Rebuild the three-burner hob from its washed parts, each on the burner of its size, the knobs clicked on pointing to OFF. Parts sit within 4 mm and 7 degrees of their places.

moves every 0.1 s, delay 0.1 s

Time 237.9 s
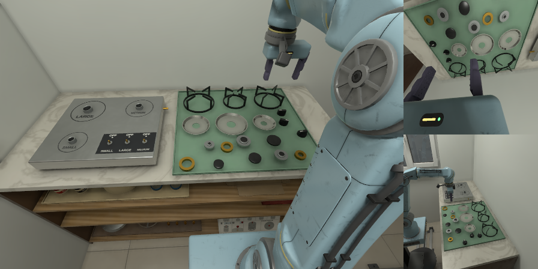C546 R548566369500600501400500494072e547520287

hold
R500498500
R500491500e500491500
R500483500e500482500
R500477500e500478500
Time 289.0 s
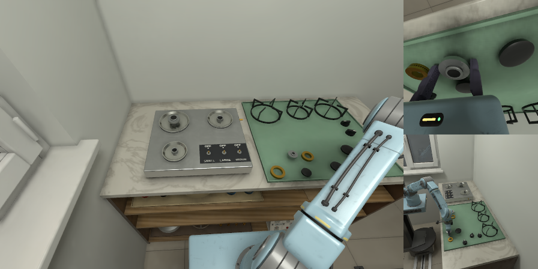C546 R667667362500600500400500495059e611569325

R501500500500500500460
R500500500500500500490
R500500500500500500490
R500500500500500500490
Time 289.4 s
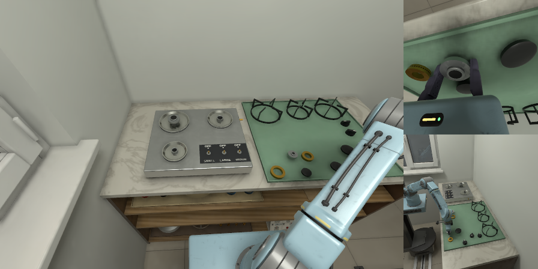C546 R667667362500600500400500495050e611570325

hold
hold
R500494500
R498488501
R490483505
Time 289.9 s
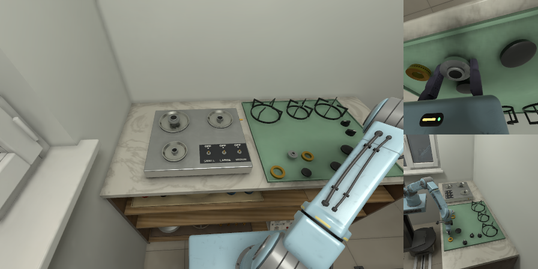C546 R667666362500600500400500495049e611570325

R479481509
R466481514
R456483517e468478509
R452486519
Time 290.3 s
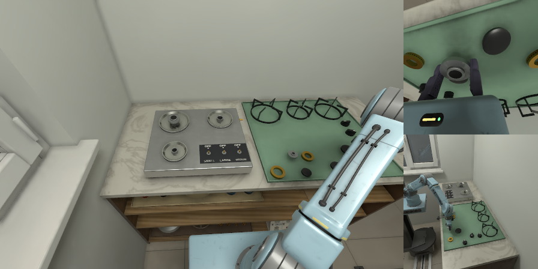C546 R656658367500600500400500495049e600560327

R451487519
R452488519
R451489520
R451490521
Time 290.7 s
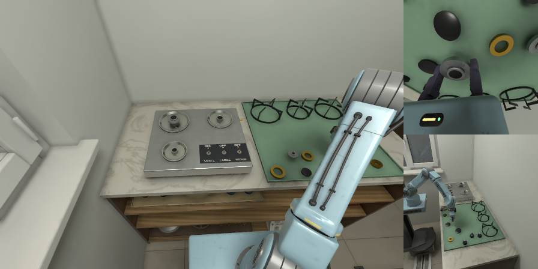C546 R635652375500600500400500495049e586552330

R451491520
R451492520
R451492520
R451492520
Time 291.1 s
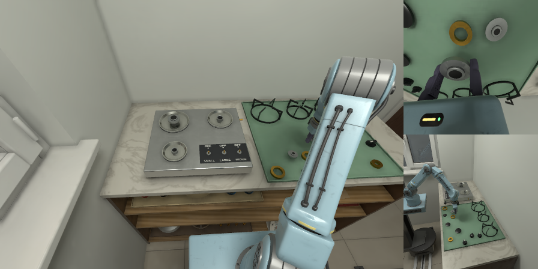C546 R615649383500600500400500495049e576549332

R451492520
R452492520
R452493520
R450494520
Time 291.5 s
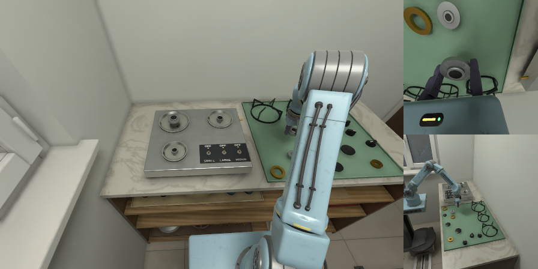C546 R594645392500600500400500495049e563546334

R451494520
R452494520
R451494520e470504506
R450494520
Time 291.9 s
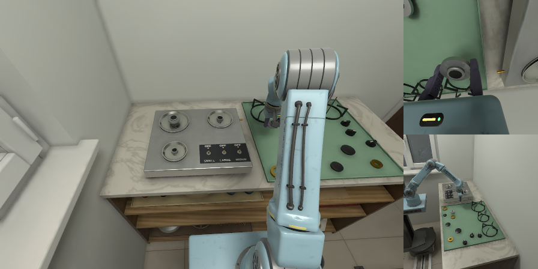C546 R572642401500600500400500495049e551547336

R450494520
R452495520
R451496520
R450496520
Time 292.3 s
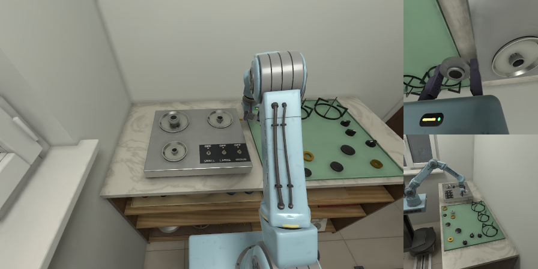C546 R550640410500600500400500495049e539550339

R450497520
R453498519500500499500
R457499518
R467501514
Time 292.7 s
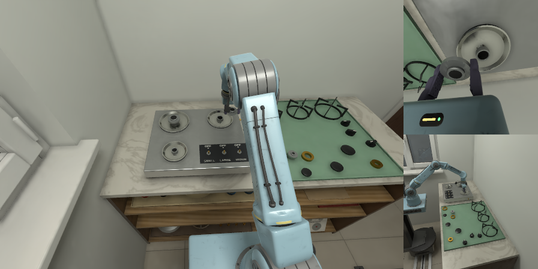C546 R528638418500600500400500495049e528556343

R478503509
R490502504
hold
R500500500
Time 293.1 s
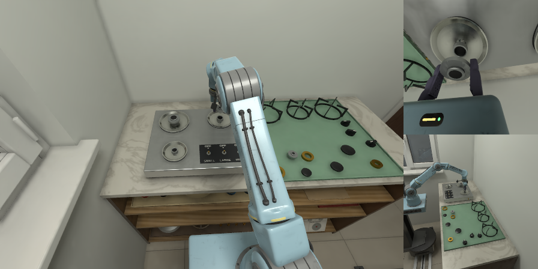C546 R518639422500600500400500495049e523562346

hold
R500501500
R500506500
R500512500
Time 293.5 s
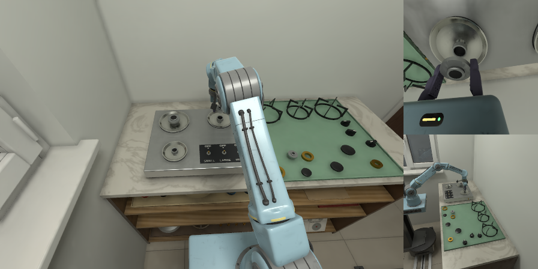C546 R517640423500600500400500495049e523562346

R500517499
R500519499
R500516500
R501511500
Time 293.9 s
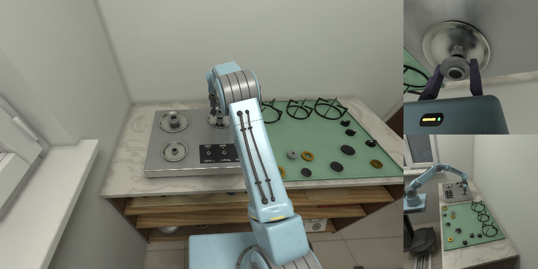C546 R517647422500600500400500495049e523564347

R500508500
R500507500
R499505500
hold
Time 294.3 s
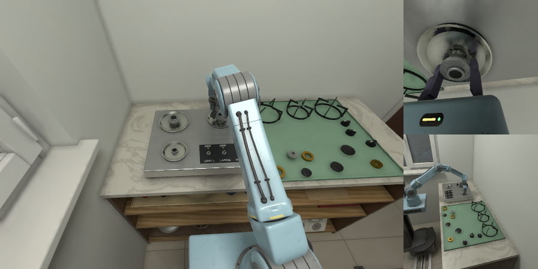C546 R518651422500600500400500495049e523566348

hold
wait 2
R500500500500500500512
hold
hold
